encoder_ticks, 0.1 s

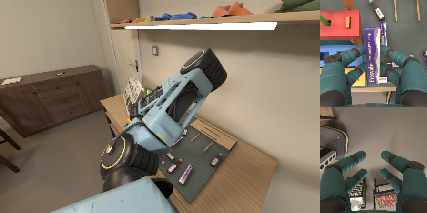R joints 21 115 -20 97 113 -89 72, 364 -527 316, 1 -1 -100, 28 -96 2, 24, tips 19 -20 131, 19 20 131, -19 20 131, -19 -20 131. L joints 123 15 110 137 -64 -74 -51, 251 529 171, 57 19 -80, 32 -95 0, 17, tips 19 15 130, 19 -18 130, -19 -17 131, -19 16 130. Torso joints 708. Base. Head 70 34. Camera 82 82 647, 28 78 -56, 94 -34 0
2284,3359,1821,3154,3332,1037,2870,24,19,-20,131,19,20,131,-19,20,131,-19,-20,131,3453,2216,3299,3608,1322,1209,1467,17,19,15,130,19,-18,130,-19,-17,131,-19,16,130,708,0,0,2048,2846,2436

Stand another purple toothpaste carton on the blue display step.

2283,3360,1823,3154,3332,1036,2871,24,19,-20,131,19,20,131,-19,20,131,-19,-21,131,3483,2380,3232,3556,1324,1064,1360,2,19,-7,119,19,17,110,-19,17,110,-19,-17,111,708,0,0,2048,2846,2436
